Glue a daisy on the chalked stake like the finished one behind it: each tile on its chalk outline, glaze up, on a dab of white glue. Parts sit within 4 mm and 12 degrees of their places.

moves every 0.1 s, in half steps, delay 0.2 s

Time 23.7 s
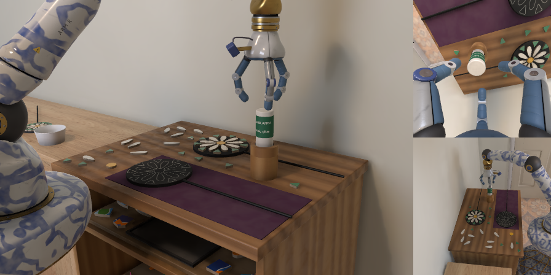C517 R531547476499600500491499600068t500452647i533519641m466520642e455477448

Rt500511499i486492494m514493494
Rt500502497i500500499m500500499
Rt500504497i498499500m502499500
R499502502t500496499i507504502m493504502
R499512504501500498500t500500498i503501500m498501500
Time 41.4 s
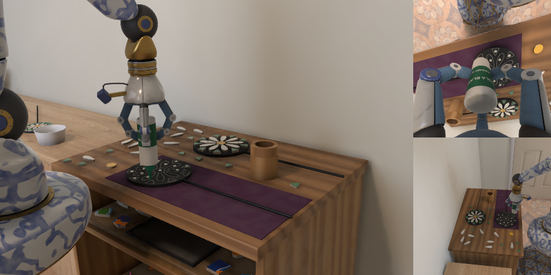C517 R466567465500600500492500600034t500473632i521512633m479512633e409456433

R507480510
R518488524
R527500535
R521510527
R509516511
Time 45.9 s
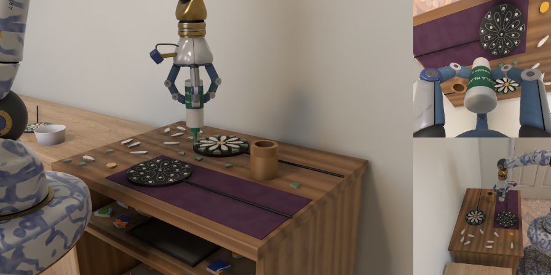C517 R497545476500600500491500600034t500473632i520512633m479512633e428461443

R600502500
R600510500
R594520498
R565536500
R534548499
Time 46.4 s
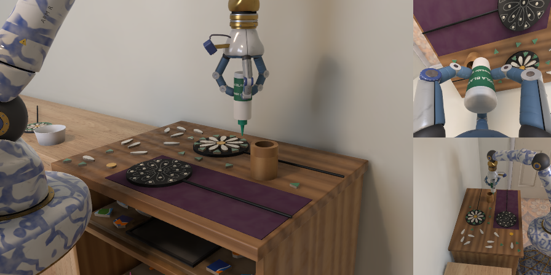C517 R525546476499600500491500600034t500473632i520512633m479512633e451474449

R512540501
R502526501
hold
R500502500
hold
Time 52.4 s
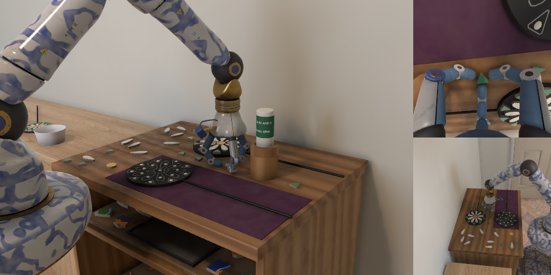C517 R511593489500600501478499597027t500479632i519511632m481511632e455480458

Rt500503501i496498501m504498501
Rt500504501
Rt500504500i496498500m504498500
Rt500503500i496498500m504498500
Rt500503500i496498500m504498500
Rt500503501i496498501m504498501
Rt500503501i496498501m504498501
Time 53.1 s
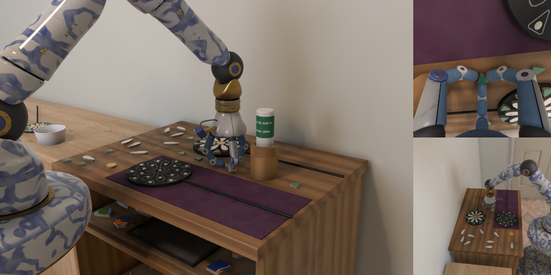C517 R511593489500600501478499597015t500484632i513508632m487508632e455480458

Rt500499500i500499500m500499500
Rt500501498i497498497m503498497
Rt500504497i494496495m506496495
Rt500506497i492496495m508496495
hold
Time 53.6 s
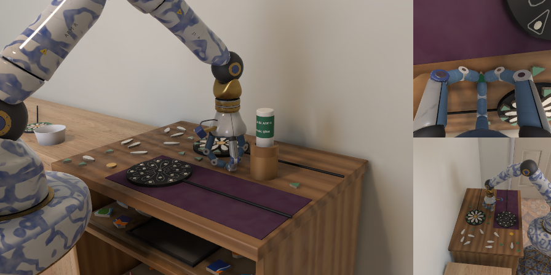C517 R511593489500600501478499597010t500485631i511506632m489506631e455480458

Rt500504498
hold
hold
R500494500500498500500
R498482501
R489464503500496500500
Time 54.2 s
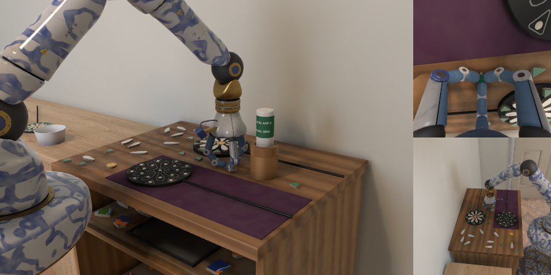C517 R511593489500600501477499597009t500486631i510506631m490506631e455480458

R476452505500492500500
R456458508500488500500
R438472511500486500500
R430484513498486499500
R427494514498484501500
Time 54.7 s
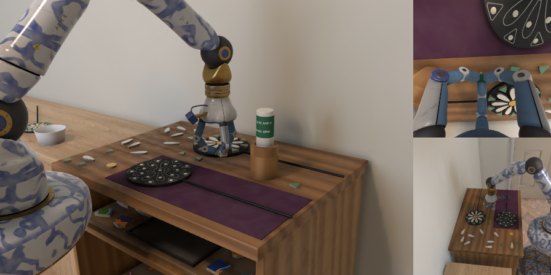C517 R502583491501600501469499595009t500486631i510506631m490506631e446472455

R427500516499484502500
R431506515500486500500
R436514511500488500500
R449522510499490502500
R471522506499494502500
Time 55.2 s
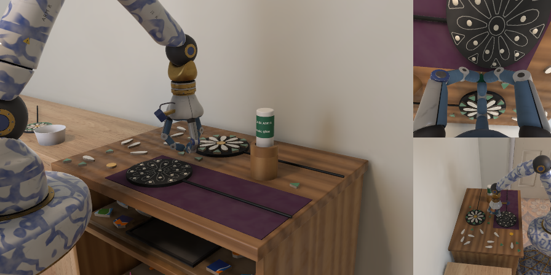C517 R482584495501600500456500590009t500486631i510506631m490506631e436467454

R489518501
R496510499
hold
hold
R502500501
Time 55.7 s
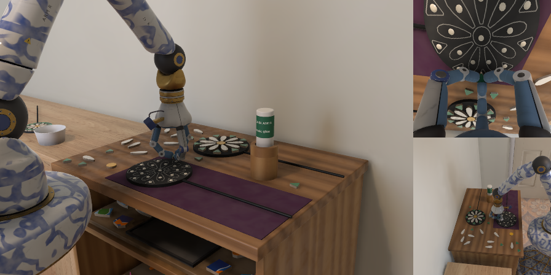C517 R478588496500600500454500589009t500486631i510506631m490506631e436467456

R501500502500498500500
R499502504
R498504506
R499506504i494495495
R499510502
R500512500
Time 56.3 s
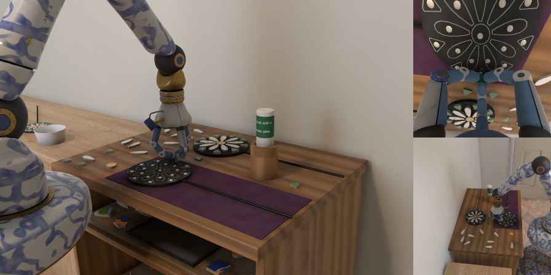C517 R478588497500600500453500588009t500486631i510506631m490506631e437468457

R501510498
R501506498
hold
hold
Rt500502499i497498498m503498498
Rt500501500i499500500m501500500
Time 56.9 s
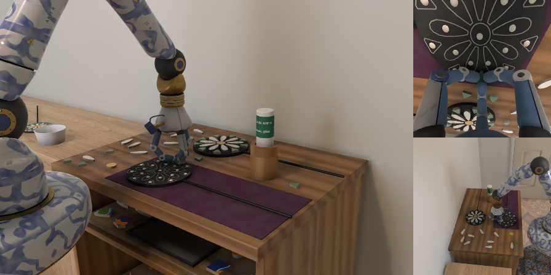C517 R478590497500600500453500588011t500485631i511506631m489506632e438468457

Rt500499500i501500500m499501500
Rt500498500i501501500m499501500
Rt500497500i502501500m498501500
Ri502501500
hold
Rt500498501i502501501
R500496500499502502500t500494501i506504501m496503500
R500488500499504502500t500493502i508505502m495503501
R502478501500514500500m495503501
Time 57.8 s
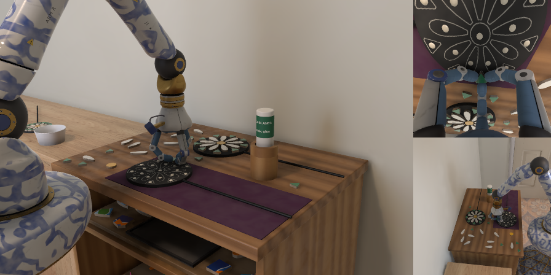C517 R478590497500600500453500588017t500481631i514508631m486508632e438469457

R507468504500528500500t500499501i503502501m496502501
R519470508498542501500
R528478510498556501500
R534488512498564501500
R536494513498566501500
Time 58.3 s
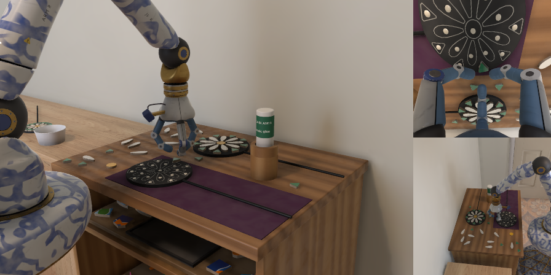C517 R482583498499600499484501599029t500477633i520511633m481511633e436468458

R537502515496566501500
R536508513496566501500e514524537
R532516511498562501500
R524524509498550499500
R517528507498536499500
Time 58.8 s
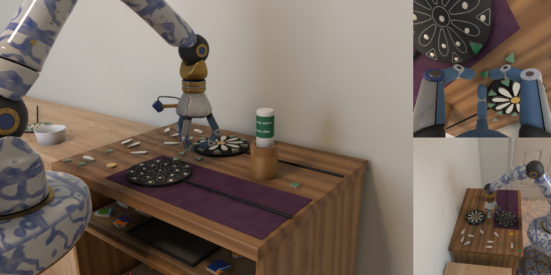C517 R491585502496600497545504589029t500478633i520511633m481511633e440473466

R508524502498522499500
R502514501498510499500
hold
hold
hold
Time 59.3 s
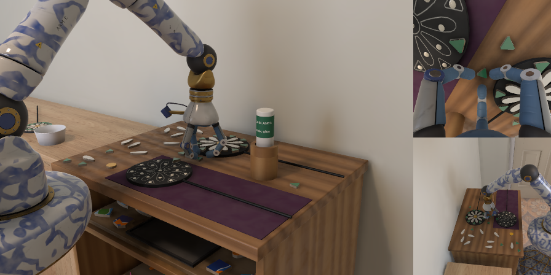C517 R494590503496600496562506578029t500478633i520511633m481511633e442477470

R496502501502500499500
R491506502
R494514500
R498522501
R500516500
hold
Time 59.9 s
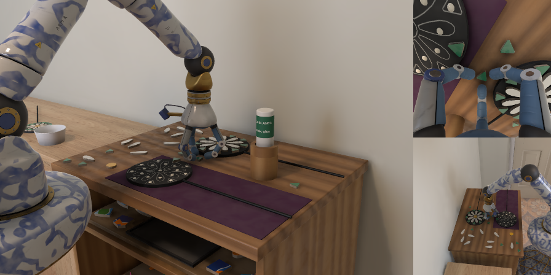C517 R493592503496600497562504578029t500478633i520511633m481511633e442478470

Rt500506500i496498501m504499501
hold
Rt500505500
Rt500504500i496498501m503498501
Rt500503500i496498501m503498501
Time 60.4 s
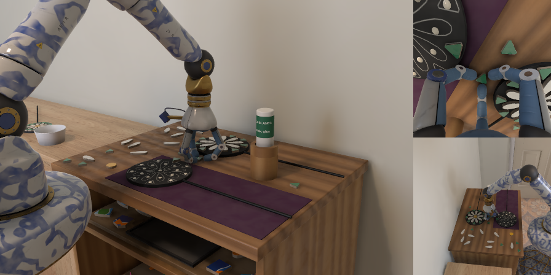C517 R493593503497600497562504578020t500483633i517509632m484509632e442478470

Rt500504500m503498501
Rt500504500i496498501m503498501
Rt500502500i496498501m503498501
Rt500501499i498499499m502499499
Rt500503497i495497496m505497496
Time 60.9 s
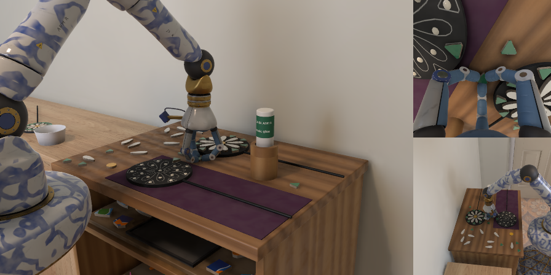C517 R493593503497600497562504578011t500487633i512507632m487507632e442478470

Rt500506495i492496494m508496494
Rt500505496
hold
Rm506496496
Rt500504498
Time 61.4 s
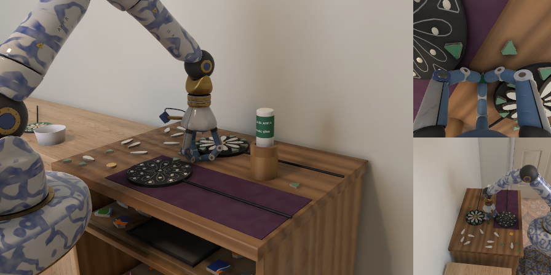C517 R493593503497600497562504578009t500488631i511506631m489507631e443478470

hold
hold
R498494499
R498484499500502500500
R498466491500504500500
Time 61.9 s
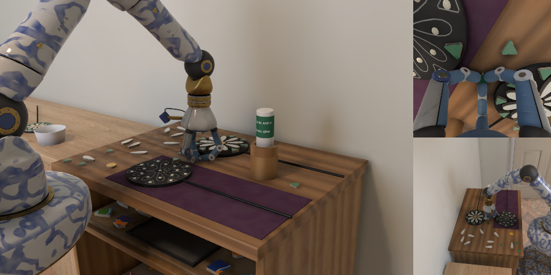C517 R492593503496600497562504578009t500488631i511506631m489507631e442478470

R494454477500506500500
R487456450500510500500
R479468423500512500500
R476486412499512502500
R476502412498512501500
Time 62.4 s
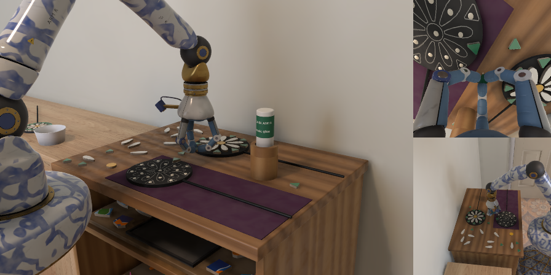C517 R490583492497600498568504574009t500488631i511506631m489507631e436469461

R481516428498510501500
R485522450500508500500
R491524472
R497518489498502499500
R501510498498502501500
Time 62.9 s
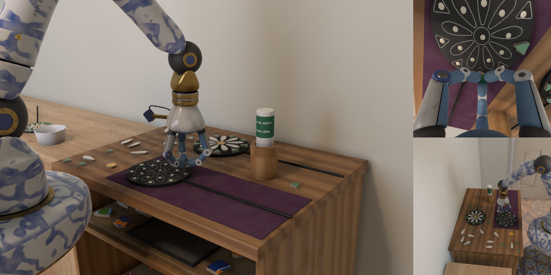C517 R485586475496600499574504568009t500488631i511506631m489507631e434466455

hold
R500500500
hold
R500500500
R500506500m506495496
R500512500
R500512500
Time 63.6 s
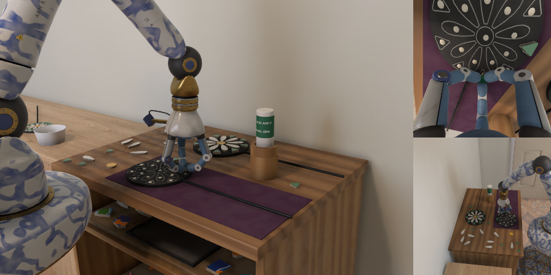C517 R485588475496600497574505567009t500488631i511506631m489507631e435467456

R500510500
hold
R500502500
hold
hold
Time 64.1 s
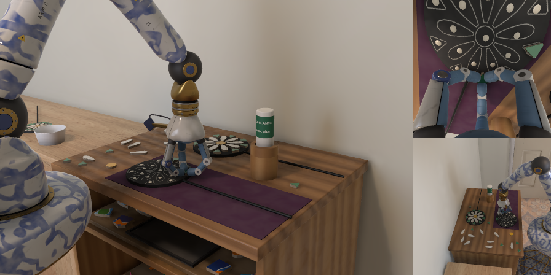C517 R485590475496600498574505567009t500488631i511506631m489507631e437468456

Rt500502499i496498498m503497498
Rt500501500i499500500m501500500
Rt500499500i501500500m499500500
Rt500498500i502501500m498501500
Rt500498500i502501500m498501500
Rt500497500i502502500m498501500
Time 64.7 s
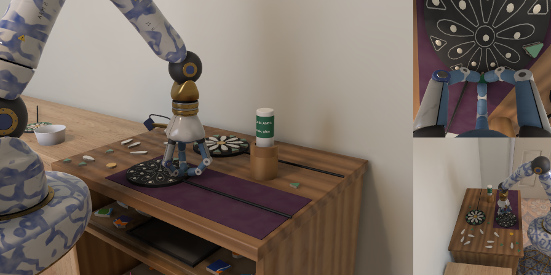C517 R485590475496600498574505567011t500487632i512506631m488507631e437468456

Ri502502501m498501501
Ri502502501m497501501
R500496500t500494500i506503501m494503501
R500488500t500494501i507504502m493504502
R499476510501498498500t500496501i504502501m497502501
R496466528501494498500i501501501
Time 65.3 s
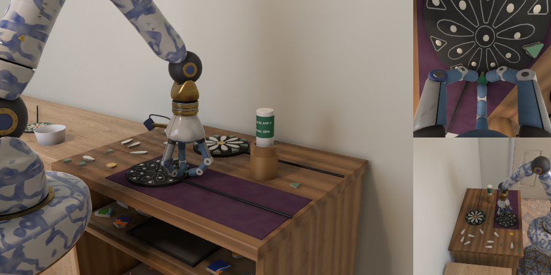C517 R485590475496600498574505567022t500481632i517509631m483509632e436467456

R496468549501492496500i499500500
R494478569503490497500
R493488581503488497500
R494496586504488495500
R494502584504490495500
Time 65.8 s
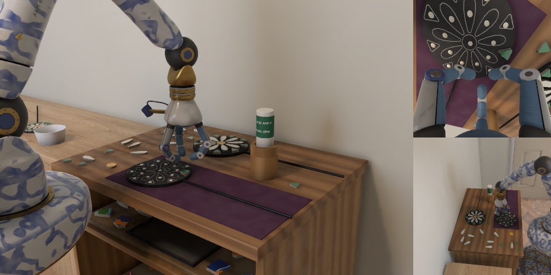C517 R484583488499600499569502572027t500478633i519511632m481511632e432466459

R492506583504490495500
R493516575504490495500
R495526559504490495500
R497528539503492497500
R499524516
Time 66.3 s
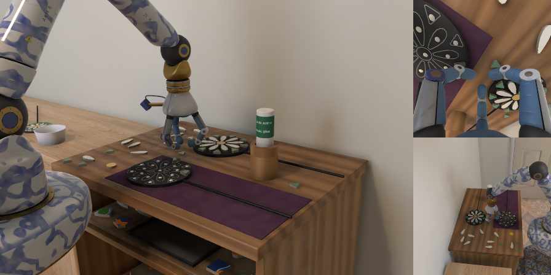C517 R482585510503600501562497579027t500478633i518511632m481511632e432471469

R499514504
R500506500501500498500
hold
hold
hold
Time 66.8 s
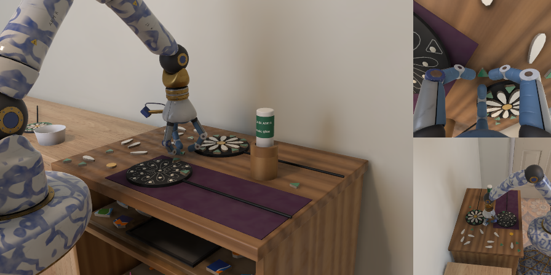C517 R482590514505600502559495580027t500478633i518511632m481511632e433473471

R496502501
R491506502
R493514502
R498520499
R500514500
R500504500t500500501
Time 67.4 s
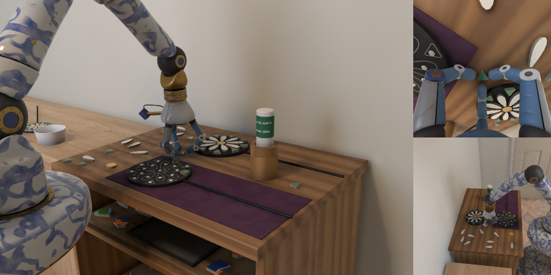C517 R481592514505600502560495580027t500478633i518511632m481511632e434474472

Rt500504501i496498500m504498500
hold
Rm504498500
Rt500502501i497498501m504498500
Rt500502501i497498501m504498500
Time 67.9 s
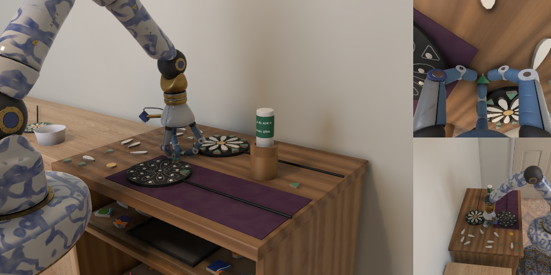C517 R480593514505600502560495580019t500483631i515509632m484509632e434474472

Rt500503501i497498501m504498500
Rt500503501i496498500m504498500
Rt500503501i501500500m499500500
Rt500499501i499500500m501500500
Rt500501499i496498498m504498497
